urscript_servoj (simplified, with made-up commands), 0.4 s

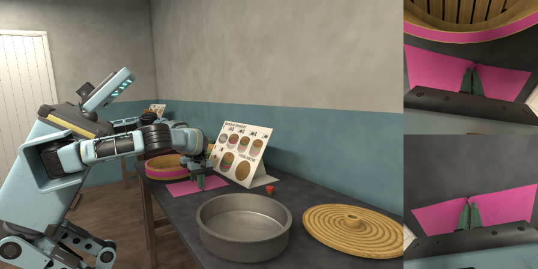R joints 133 17 -114 74 -74 74 134, 601 -103 818, -1 0 -100, -99 -14 1, 2. L joints 131 5 -110 67 -74 76 157, 587 7 818, 0 0 -100, 99 13 0, 2. Torso joints 324. Base. Camera 344 -1155 1267, 25 95 -18, 96 -26 -6
right: servoj([2.3274, 0.2939, -1.9880, 1.2966, -1.2833, 1.2843, 2.3472])
right: rq_move(249)
left: servoj([2.2853, 0.0786, -1.9235, 1.1772, -1.3002, 1.3197, 2.7441])
left: rq_move(250)
set_torso([0.324])
set_base([0.000, 0.000, 0.0000])

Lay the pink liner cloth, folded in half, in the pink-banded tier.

right: servoj([2.4251, 0.3042, -1.9323, 1.2909, -1.2231, 1.3990, 2.3312])
right: rq_move(250)
left: servoj([2.3852, 0.0907, -1.8634, 1.1781, -1.2405, 1.4259, 2.7324])
